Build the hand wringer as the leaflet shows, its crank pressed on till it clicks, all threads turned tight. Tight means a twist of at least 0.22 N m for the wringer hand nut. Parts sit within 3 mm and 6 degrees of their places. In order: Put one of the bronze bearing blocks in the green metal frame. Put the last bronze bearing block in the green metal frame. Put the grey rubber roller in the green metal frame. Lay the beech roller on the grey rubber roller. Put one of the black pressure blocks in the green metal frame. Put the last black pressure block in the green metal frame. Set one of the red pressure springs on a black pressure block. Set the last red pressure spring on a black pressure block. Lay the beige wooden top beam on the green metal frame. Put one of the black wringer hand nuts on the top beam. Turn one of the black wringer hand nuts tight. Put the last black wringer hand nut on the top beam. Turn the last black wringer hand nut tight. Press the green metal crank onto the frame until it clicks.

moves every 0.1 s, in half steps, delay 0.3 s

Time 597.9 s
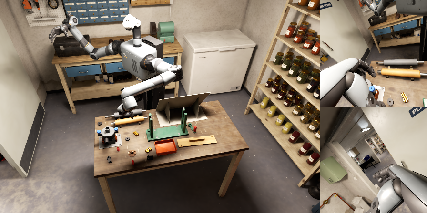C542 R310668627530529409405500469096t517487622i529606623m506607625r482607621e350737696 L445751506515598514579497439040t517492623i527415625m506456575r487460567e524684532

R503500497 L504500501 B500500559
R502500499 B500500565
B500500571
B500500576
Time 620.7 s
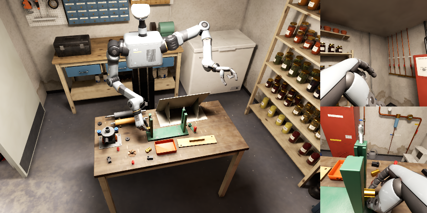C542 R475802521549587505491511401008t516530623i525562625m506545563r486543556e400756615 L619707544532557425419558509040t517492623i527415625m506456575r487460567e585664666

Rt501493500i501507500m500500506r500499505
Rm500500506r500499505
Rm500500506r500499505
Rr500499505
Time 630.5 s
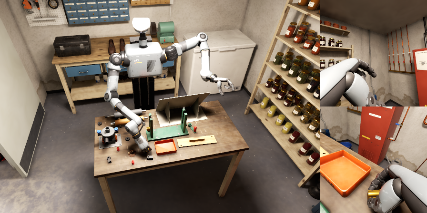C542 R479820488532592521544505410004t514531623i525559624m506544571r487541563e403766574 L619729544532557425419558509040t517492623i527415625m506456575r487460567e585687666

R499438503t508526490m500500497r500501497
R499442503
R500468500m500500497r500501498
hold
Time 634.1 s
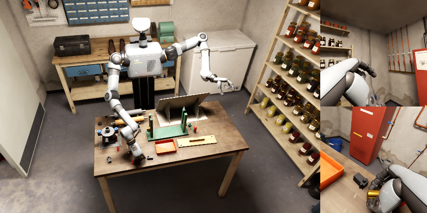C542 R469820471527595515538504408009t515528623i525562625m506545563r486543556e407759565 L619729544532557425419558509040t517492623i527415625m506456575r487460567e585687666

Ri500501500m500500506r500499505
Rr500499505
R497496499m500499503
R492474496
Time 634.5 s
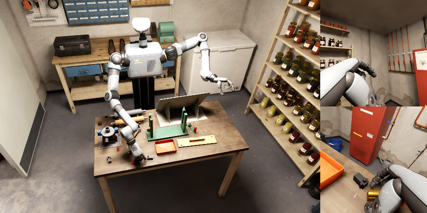C542 R469820471527595515538504408023t516519623i526573625m506545570r487542561e407759565 L619729544532557425419558509040t517492623i527415625m506456575r487460567e585687666

R488450496m500500501
R485438495
R487442494
R492464494
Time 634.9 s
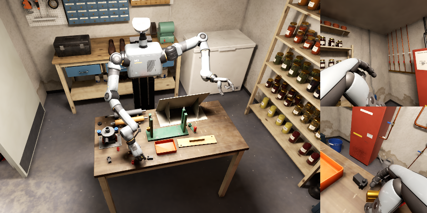C542 R468818471527595515538504408023t516519623i526573625m506544574r487541566e406759565 L619729544532557425419558509040t517492623i527415625m506456575r487460567e585687666

hold
hold
R500500500
R500490500
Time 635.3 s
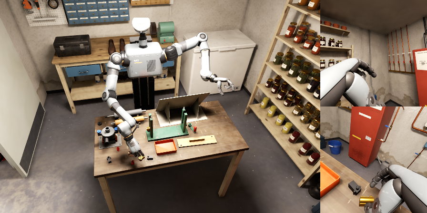C542 R466807470527595515538504408023t516519623i526573625m506544575r487541566e402757564 L619729544532557425419558509040t517492623i527415625m506456575r487460567e585687666

R500446500
R498400501
R499376503
R501374502e481466475
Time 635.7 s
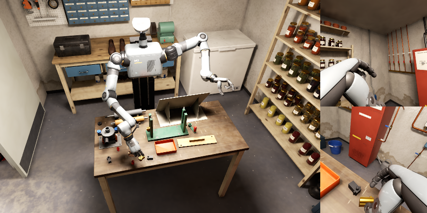C542 R466806469527595515538504408023t516519623i526573625m506544575r487541566e402757564 L619729544532557425419558509040t517492623i527415625m506456575r487460567e585687666

R500374500
R500374500
R501374502
R501374502
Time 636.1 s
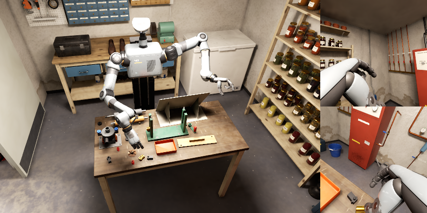C542 R466783469527595515538503408023t516519623i526573625m506544575r487541566e398753560 L619729544532557425419558509040t517492623i527415625m506456575r487460567e585687666

R500374500
R500384500
R498428501
R500476500
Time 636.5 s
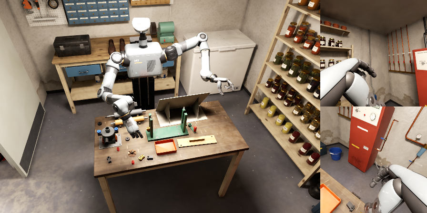C542 R466756469527595515538504408023t516519623i526573625m506544575r487541566e397744554 L619729544532557425419558509040t517492623i527415625m506456575r487460567e585687666

R499498498
hold
hold
B500500505
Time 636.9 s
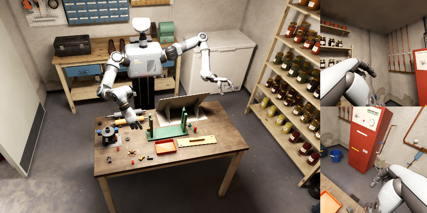C542 R466739470527595515538504408023t516519623i526573625m506544575r487541566e399737549 L619729544532557425419558509040t517492623i527415625m506456575r487460567e585687666

B500500513
B500500524
R503500501 L503500501 B500500534
R505500502 L503500503 B500500543
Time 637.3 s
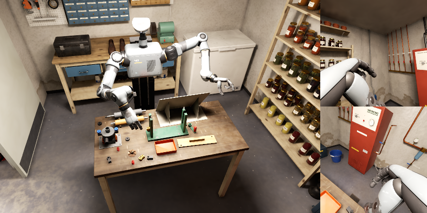C542 R466739469527595515539504408023t516519623i526573625m506544575r487541566e399736549 L619729545533557425419558509040t517492623i527415625m506456575r487460567e585687667

B500500551
L501500504 B500500557
R501498502 B500500563
B500500569
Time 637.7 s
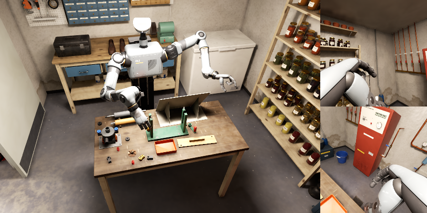C542 R482740470526595518547504412023t516519623i526573625m506544575r487541566e408737544 L628729559539557428418558501040t517492623i527415625m506456575r487460567e582687678

R503500501 L501500502 B500500575
R503500501 B500500579
B500500581
B500500583
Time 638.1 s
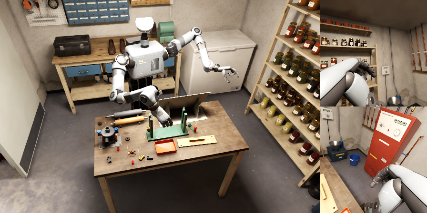C542 R514739477522595522562504422023t516519623i526573625m506544575r487541566e428737535 L641729591552557437420558487040t517492623i527415625m506456575r487460567e574687699

B500500583
L498498501 B500500583
B500500580
B500500577
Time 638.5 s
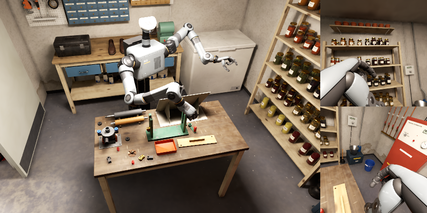C542 R553740494516595527579504439023t516519623i526573625m506544575r487541566e455736530 L649729635565557451425558468040t517492623i527415625m506456575r487460567e558687723

B500500573
B500500568
B500500562
B500500554
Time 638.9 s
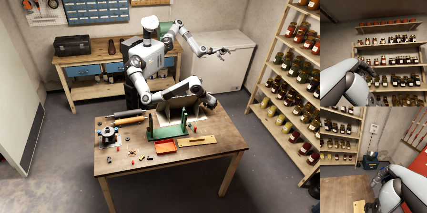C542 R587740519509595530591504459023t516519623i526573625m506544575r487541566e483736531 L646729679575557467435558451040t517492623i527415625m506456575r487460567e537687744

B500500547
R499500496 L499500496 B500500538
L501500496 B500500529
R499500496 B500500520
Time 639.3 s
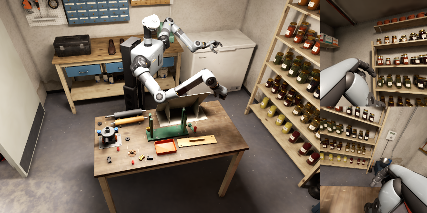C542 R608739545503595531597504477023t516519623i526573625m506544575r487541566e504736537 L636729713580557482445558440040t517492623i527415625m506456575r487460567e517687756

R497500497 B500500511
R497500497 L501498496
hold
hold
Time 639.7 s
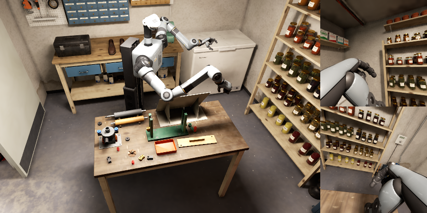C542 R617739558501595531599504486023t516519623i526573625m506544575r487541566e514736541 L629729729581557490451558435040t517492623i527415625m506456575r487460567e507687760

hold
hold
hold
R468506464488484508500
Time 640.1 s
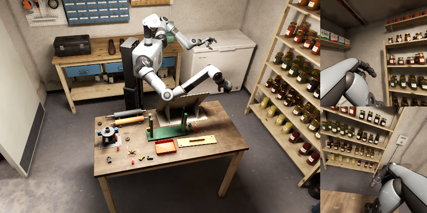C542 R617740559500595531599504487023t516519623i526573625m506544575r487541566e514737541 L629729729581557490452558434040t517492623i527415625m506456575r487460567e506687760

R436512427477466519500
R420514411474458522500
R419516414476458521500
R418522418478458522500
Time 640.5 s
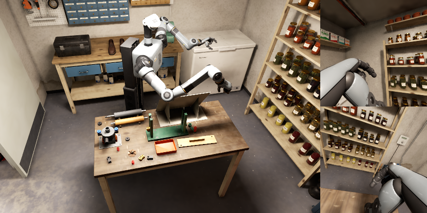C542 R615740557497596528599506491023t516519623i526573625m506544575r487541566e513736539 L629729729581557490452558434040t517492623i527415625m506456575r487460567e506687760

R418528423480458522500
R417536427484460520500
R414540430486460522500
R410544432490460520500e443482463
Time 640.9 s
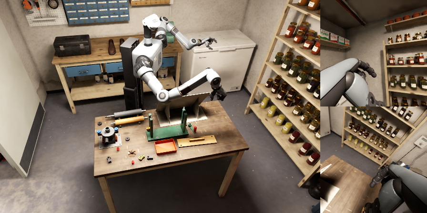C542 R597744537477597506596521519023t516519623i526573625m506544575r487541566e506731531 L629729729581557490452558434040t517492623i527415625m506456575r487460567e506687760

R409544434492458520500e430468459
R408544437494460519500e435470466
R407544441498460520500e438478475
R406546444500460519500e437474478
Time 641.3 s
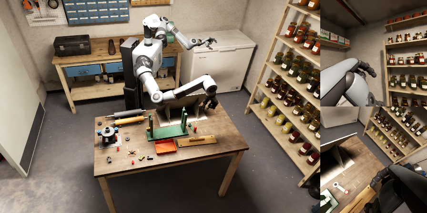C542 R578752521464593487582538544023t516519623i526573625m506544575r487541566e495730524 L629729729581557490452558434040t517492623i527415625m506456575r487460567e506687760

R404544444502460518500e438474481
R401542446506460517500
R399542448508460518500
R398542451510460516500
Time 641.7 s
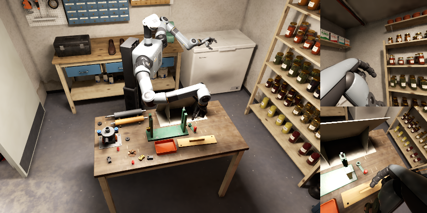C542 R558762507459587473559549564023t516519623i526573625m506544575r487541566e481724517 L629729729581557490452558434040t517492623i527415625m506456575r487460567e506687760

R398544455512460515500e445474494
R396542458514460516500e447460495
R394542459516462516500
R395546460520462514500
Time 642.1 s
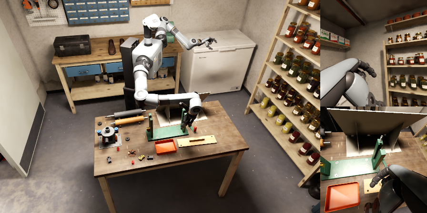C542 R536771495458583465531550581023t516519623i526573625m506544575r487541566e468721515 L629729729581557490452558434040t517492623i527415625m506456575r487460567e506687760

R396552464521464512500
R399558465523464511500
R400562469523466511500
R402566475524468509500
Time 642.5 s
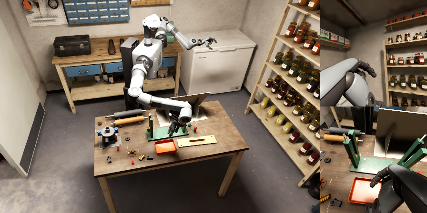C542 R514780486460584463501541591023t516519623i526573625m506544575r487541566e458714514 L629729729581557490452558434040t517492623i527415625m506456575r487460567e506687760

R405568476526470508500
R405572478526470508500
R412568480524472509500
R445542488515482505500
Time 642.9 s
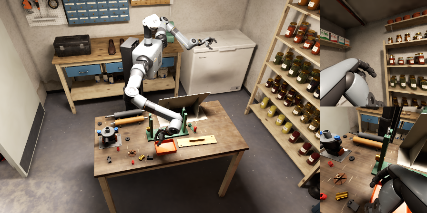C542 R492794480462587468475524594023t516519623i526573625m506544575r487541566e451715515 L629729729581557490452558434040t517492623i527415625m506456575r487460567e506687760

R482514496
hold
hold
hold
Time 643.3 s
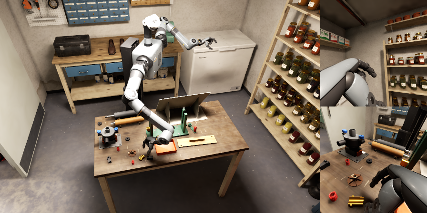C542 R475807476463590476458507590023t516519623i526573625m506544575r487541566e450721516 L629729729581557490452558434040t517492623i527415625m506456575r487460567e506687760

hold
R493522492500492500500
R486542484500484500500
R484546484500484500500
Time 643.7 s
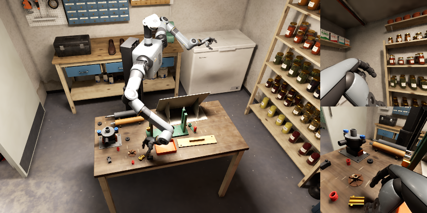C542 R475807476463590476457507590023t516519623i526573625m506544575r487541566e450720516 L629729729581557490452558434040t517492623i527415625m506456575r487460567e506687760

R487538488500488500500
R490534491
R491528493
R494518496
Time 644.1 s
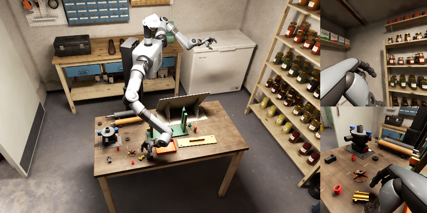C542 R472814473465590473450507586023t516519623i526573625m506544575r487541566e451725517 L629729729581557490452558434040t517492623i527415625m506456575r487460567e506687760

hold
hold
hold
Rt501505500i500495500
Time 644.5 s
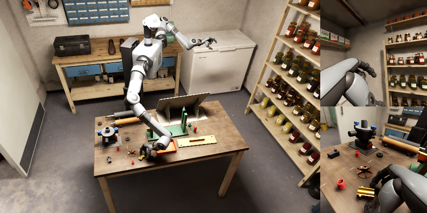C542 R470820472466590472448506585023t516519623i526573625m506544575r487541566e452729518 L629729729581557490452558434040t517492623i527415625m506456575r487460567e506687760

hold
Ri500495500
Rt500503500i500495500
Rt500503500i500495500
Ri500501500
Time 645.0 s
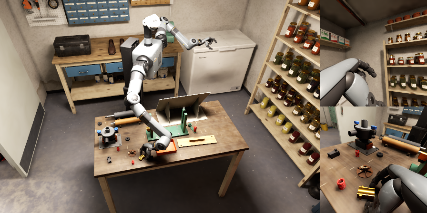C542 R471820472466590472448507585018t517522623i526569625m506544575r487541566e452729518 L629729729581557490452558434040t517492623i527415625m506456575r487460567e506687760

Rt500503501i500502500
Rt500503500
Rt500504500
Rt500505500
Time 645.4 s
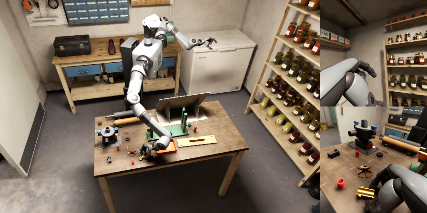C542 R471820472466590472448507585013t517525623i525565625m506544575r487541566e452729518 L629729729581557490452558434040t517492623i527415625m506456575r487460567e506687760

hold
Rt500504500
Rt500504500
Rt500503499i500495499
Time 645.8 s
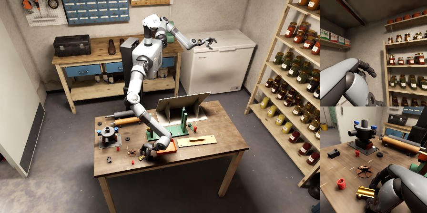C542 R471820471466590472448507585010t517529623i525567625m506544575r487541566e452729518 L629729729581557490452558434040t517492623i527415625m506456575r487460567e506687760

Rt501511496i499487496m500500498r500500498
Rt502520492i498477492m500500497r500500497
Rt503526489i498474489
Rm500500497r500500497
